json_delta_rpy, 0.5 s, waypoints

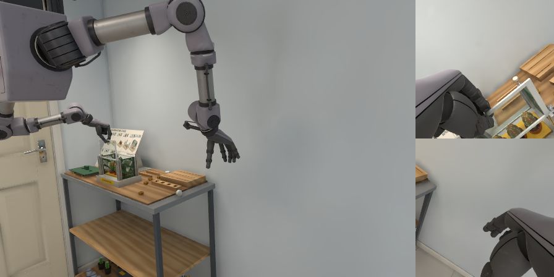R 487 -386 218, 0 0 -100, 100 0 0, 96, tips 15 -12 123, 26 105 124, 5 106 125, -16 106 122, -40 102 103. L 436 369 255, 19 -3 -98, -98 7 -19, 0, tips 15 -41 124, 21 -53 125, 5 -52 124, -12 -43 56, -28 -40 50. Base. Camera -273 -1008 453, 74 65 -14, 66 -75 -4

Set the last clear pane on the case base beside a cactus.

{"right": {"position": {"x": 0.0, "y": 0.1, "z": 0.0}}, "left": {"position": {"x": 0.6, "y": -0.2, "z": -53.2}, "rotation": {"roll": 0.4, "pitch": 0.3, "yaw": 0.0}, "thumb": {"thumb_x": 4.9, "thumb_y": -29.8, "thumb_z": -15.1}, "index": {"index_x": -2.0, "index_y": 19.9, "index_z": -9.9}, "middle": {"middle_x": 0.0, "middle_y": 12.8, "middle_z": -7.1}, "ring": {"ring_x": 0.1, "ring_y": -0.1, "ring_z": 0.0}, "little": {"little_x": 0.2, "little_y": -0.1, "little_z": -0.1}}, "base": {"forward": 0.1, "left": -0.2, "turn_left": 0.0}}
